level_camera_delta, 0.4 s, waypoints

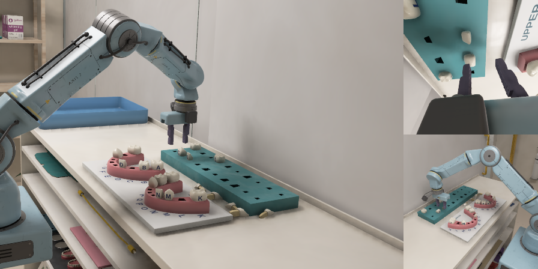R -34 384 1526, -1 100 0, -81 -1 -58, 41. Base. Camera 471, 1 23 97, 100 -6 0

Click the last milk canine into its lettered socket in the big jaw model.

R511512515501512500500 B500500500
